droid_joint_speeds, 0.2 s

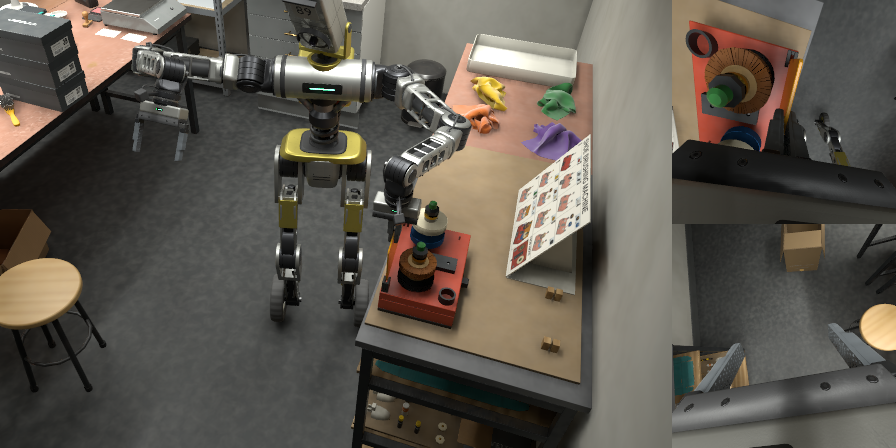R joints 144 80 -119 116 -98 86 47, 441 -398 351, 55 -15 -82, -26 -97 0, 110. L joints 91 32 -81 68 -94 99 22, 559 219 214, 1 2 -100, -23 -97 -2, 4. Torso joints 469. Base. Camera 1642 97 1232, -74 -2 -67, -5 100 3

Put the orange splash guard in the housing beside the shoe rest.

[0.00, 0.00, 0.00, 0.00, 0.00, 0.00, 0.00, 0.00, 0.00, 0.02, 0.00, -0.04, 0.00, 0.00, -0.05, 1.00, 0.000, 0.000, 0.000, 0.00]
